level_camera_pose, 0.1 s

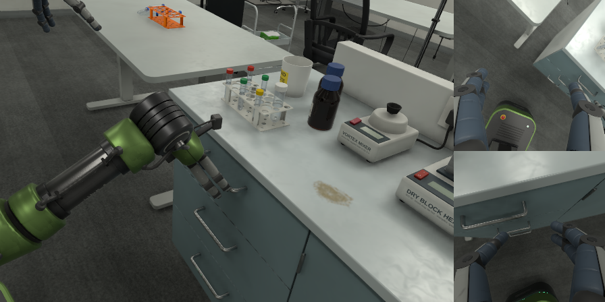R 17 468 610, 52 82 24, 42 0 -91, 69, tips 0 -44 145, 12 42 147, -12 43 147. L -347 272 903, 31 89 32, 91 -18 -38, 126, tips 0 75 145, 12 -74 147, -12 -74 147. Camera 590, 6 55 83, 99 -10 0
R504617402552582524542500409069t500500500i500500500m500500500 L413568476531589532591482462126t500500500i500500500m500500500

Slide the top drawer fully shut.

R497613398549584522542500409070t500499500
